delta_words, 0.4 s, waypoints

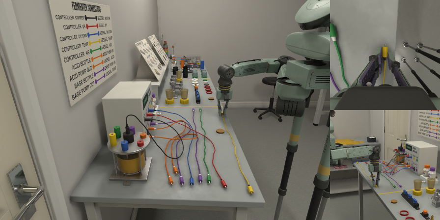R 316 507 1200, 1 99 13, 100 1 -8, 13. Base. Camera 528, -1 37 93, 100 4 0

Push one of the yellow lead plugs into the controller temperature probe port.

R left 2 up 38 near 2 ccw 11 tipright 1 close 13 B500500500
